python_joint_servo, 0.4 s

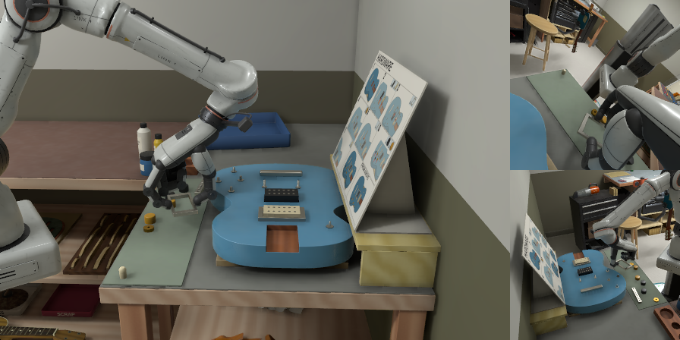R joints 26 23 96 -45 120 131, 428 -217 47, 1 1 -100, -96 29 -1, 27, tips 23 33 156, 23 99 157, 9 63 94, -14 59 84, -31 58 76. Torso joints 429. Base. Camera -5 -1145 512, 52 78 -35, 83 -56 0
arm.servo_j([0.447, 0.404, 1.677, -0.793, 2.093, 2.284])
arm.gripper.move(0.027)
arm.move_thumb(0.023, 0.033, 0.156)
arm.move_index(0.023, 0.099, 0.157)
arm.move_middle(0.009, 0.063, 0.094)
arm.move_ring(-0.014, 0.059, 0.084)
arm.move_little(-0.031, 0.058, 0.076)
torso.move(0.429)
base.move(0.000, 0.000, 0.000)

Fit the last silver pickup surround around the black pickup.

arm.servo_j([0.373, 0.437, 1.478, -1.105, 2.271, 1.813])
arm.gripper.move(0.012)
arm.move_thumb(0.024, 0.044, 0.152)
arm.move_index(0.025, 0.088, 0.153)
arm.move_middle(0.009, 0.063, 0.090)
arm.move_ring(-0.014, 0.060, 0.081)
arm.move_little(-0.031, 0.059, 0.073)
